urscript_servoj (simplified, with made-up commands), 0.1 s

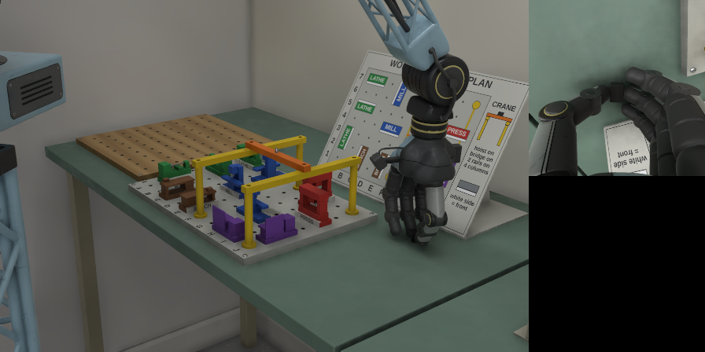R joints 79 62 18 86 -22 37 -85, 365 -679 14, 5 4 -100, 84 54 6, 18, tips 0 -22 176, 30 20 178, 0 19 178, -30 19 178. Torso joints 609. Camera -813 -743 539, 90 26 -35, 28 -96 0
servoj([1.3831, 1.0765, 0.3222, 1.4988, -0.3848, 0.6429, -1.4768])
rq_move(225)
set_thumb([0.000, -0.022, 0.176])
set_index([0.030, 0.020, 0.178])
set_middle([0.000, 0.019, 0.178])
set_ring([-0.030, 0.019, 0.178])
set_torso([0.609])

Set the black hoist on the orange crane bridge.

servoj([1.3828, 1.0750, 0.3218, 1.5008, -0.3854, 0.6397, -1.4761])
rq_move(227)
set_index([0.030, 0.016, 0.178])
set_ring([-0.030, 0.014, 0.178])
